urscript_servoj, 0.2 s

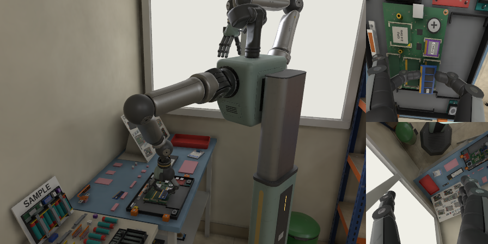R joints -1 147 59 121 -84 73 70, 293 -179 603, 0 0 -100, 0 100 0, 126, tips 0 -75 145, 23 74 147, 0 74 147, -23 74 147. L joints 46 89 -99 133 -39 -32 146, 236 357 26, 9 -6 -99, -86 -51 -4, 23, tips 0 23 129, 23 -88 141, 0 -18 130, -23 -87 141. Torso joints 816. Base. Camera -660 1139 790, 66 -67 -34, -71 -71 0
servoj([-0.0095, 2.5613, 1.0374, 2.1087, -1.4688, 1.2787, 1.2145]) # right
rq_move(0) # right
set_thumb([0.000, -0.075, 0.145]) # right
set_index([0.023, 0.074, 0.147]) # right
set_middle([0.000, 0.074, 0.147]) # right
set_ring([-0.023, 0.074, 0.147]) # right
servoj([0.7961, 1.5610, -1.7220, 2.3173, -0.6745, -0.5634, 2.5522]) # left
rq_move(208) # left
set_thumb([0.000, 0.023, 0.129]) # left
set_index([0.023, -0.088, 0.141]) # left
set_middle([0.000, -0.018, 0.130]) # left
set_ring([-0.023, -0.087, 0.141]) # left
set_torso([0.816])
set_base([0.000, 0.000, 0.0000])

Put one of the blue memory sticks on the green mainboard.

servoj([-0.0084, 2.5601, 1.0386, 2.1100, -1.4691, 1.2795, 1.2156]) # right
servoj([0.7894, 1.5249, -1.7245, 2.3132, -0.6954, -0.5928, 2.5641]) # left
rq_move(238) # left
set_thumb([0.000, 0.017, 0.127]) # left
set_index([0.023, -0.093, 0.136]) # left
set_middle([0.000, -0.010, 0.127]) # left
set_ring([-0.023, -0.092, 0.137]) # left
